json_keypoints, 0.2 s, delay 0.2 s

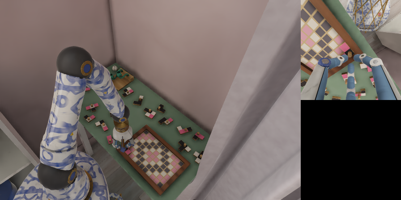R 300 -186 814, 0 1 -100, 47 88 0, 18, tips 0 -17 146, 15 8 146, -15 9 146. Base. Camera -230 -248 1784, 64 -7 -77, -7 -100 3
{"arm": {"points": [300.4, -186.7, 934.5, 291.2, -202.5, 814.4, 309.2, -169.2, 814.6], "thumb": [0.0, -16.9, 146.3], "index": [14.7, 8.3, 146.1], "middle": [-14.6, 8.7, 146.4]}, "base": [0.0, 0.0, 0.000]}

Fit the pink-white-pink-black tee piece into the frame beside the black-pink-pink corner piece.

{"arm": {"points": [380.7, -143.2, 942.5, 369.7, -159.1, 822.5, 390.9, -127.5, 822.4], "thumb": [0.0, -16.4, 146.0], "index": [14.0, 8.2, 146.2], "middle": [-14.6, 8.9, 146.3]}, "base": [0.2, 0.0, 0.000]}
